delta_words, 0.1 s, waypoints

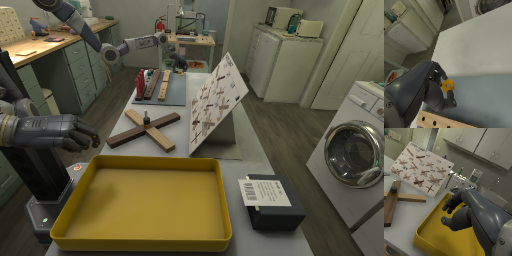R -237 322 358, 38 86 35, 88 -45 15, 12, tips 15 33 124, 24 60 126, 6 60 125, -10 40 66, -21 39 60. L -48 434 1198, 5 100 -7, -86 0 -51, 17, tips 17 -24 107, 17 -68 108, 6 -44 69, -10 -41 61, -21 -40 55. Base. Camera 1276, 4 58 81, 100 -6 0

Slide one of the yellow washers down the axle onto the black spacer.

R right 0 tipaway 0 open 1t500500500i499500499m500500500r500500500l500500500 L left 3 up 3 near 19 tipleft 1 close 3t500498498i501503499m500500500r500501500l500501500 B500500500
